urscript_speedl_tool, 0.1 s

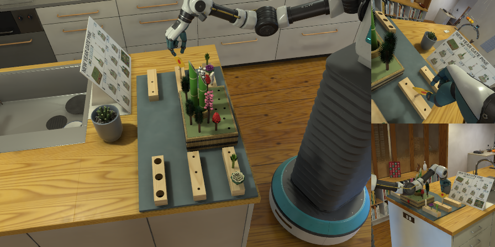R -81 857 1205, 4 100 -6, -88 1 -48, 10, tips 15 29 125, 15 64 125, 6 43 75, -10 40 66, -22 39 60. Base. Camera 1054, -4 74 67, 100 6 0

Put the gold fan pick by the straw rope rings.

speedl(in_tool([0.000, 0.000, 0.000, 0.00, 0.00, 0.00]), a=5)
rq_move(230)
set_thumb([0.000, 0.000, 0.000])
set_index([0.000, 0.000, 0.000])
set_middle([0.000, 0.000, 0.000])
set_ring([0.000, 0.000, 0.000])
set_little([0.000, 0.000, 0.000])
set_base([0.000, 0.000, 0.00])
